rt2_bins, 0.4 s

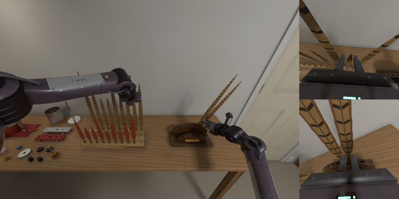R 686 -362 135, 86 21 -47, 0 -91 -41, 11. L 721 99 285, 71 0 -71, 0 -100 0, 27. Base. Head 0 31. Camera 146 -2 650, 85 0 -53, 0 -100 0

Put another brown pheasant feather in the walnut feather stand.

0 128 131 120 128 128 128 206 128 128 128 128 128 128 225 128 128 128 128 128
